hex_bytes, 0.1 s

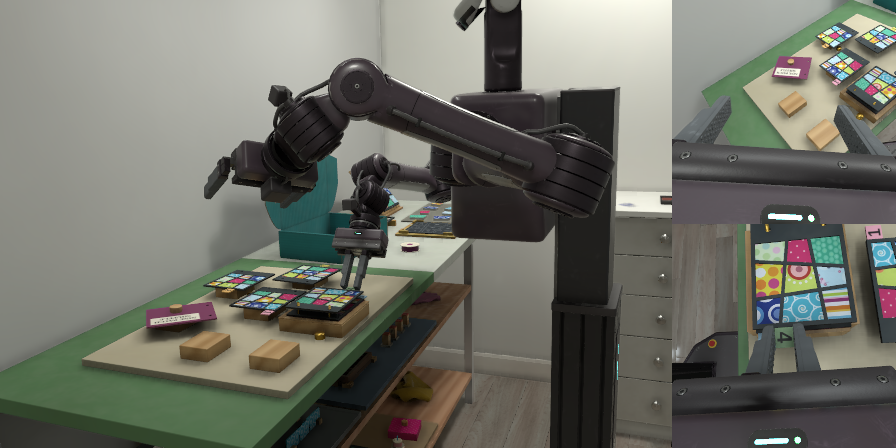R 13 419 1392, -26 77 -59, -92 0 40, 19. L -137 159 1008, -50 49 71, 87 23 44, 110. Base. Camera 491, -1 20 98, 100 5 0

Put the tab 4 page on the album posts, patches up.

7E980081B800800800FFF800800800800800800000800800800
